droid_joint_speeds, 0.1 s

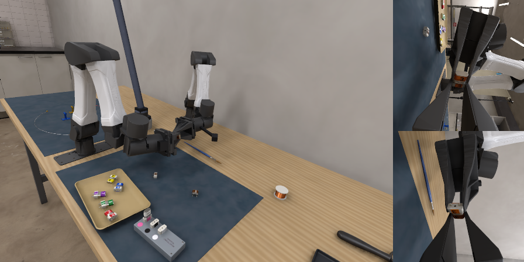R joints 8 13 152 -63 23 66, 333 -89 101, 26 96 -8, -19 13 97, 19. L joints 39 27 141 -69 26 -107, 316 -79 98, -22 -97 -7, -17 -3 99, 21. Camera 813 -586 439, -57 71 -41, 76 65 8

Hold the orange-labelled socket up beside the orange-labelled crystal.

[0.00, 0.00, 0.00, 0.00, 0.00, 0.00, 0.57, 0.00, 0.00, 0.00, 0.04, 0.00, 0.00, 0.85]
